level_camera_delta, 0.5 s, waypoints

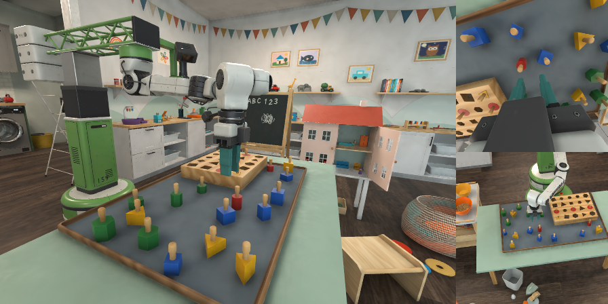R 10 175 518, 0 100 0, -49 0 -87, 32. Base. Camera 1050, 1 24 97, 100 -3 0

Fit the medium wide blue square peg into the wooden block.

R493517455499526500500
